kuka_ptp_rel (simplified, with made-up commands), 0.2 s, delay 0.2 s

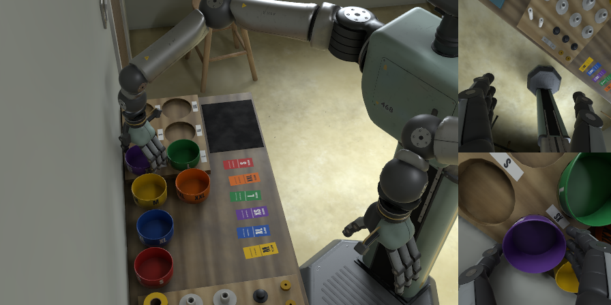R joints 95 62 -123 66 -64 13 -11, 520 -577 870, 0 1 -100, -29 96 1, 104, tips 0 -62 145, 23 60 147, 0 60 146, -23 59 147. L joints 144 36 -122 118 -72 38 -104, 448 185 1183, 0 0 -100, 0 -100 0, 126, tips 0 76 145, 23 -74 147, 0 -74 147, -23 -74 147. Torso joints 779. Base. Camera 1073 473 2172, -43 -51 -74, -76 65 0

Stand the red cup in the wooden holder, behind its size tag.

R: PTP_REL {A1 2.31, A2 0.73, A3 0.43, A4 0.83, A5 -2.61, A6 -0.32, A7 -0.54}
R: GRIP(104.1)
